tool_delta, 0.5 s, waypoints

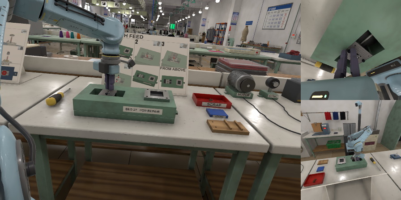R -134 220 675, 0 100 0, 81 0 -59, 9. Base. Camera 298, 3 36 93, 100 -8 0

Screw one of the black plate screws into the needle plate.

R506501500499500379506 B500500500
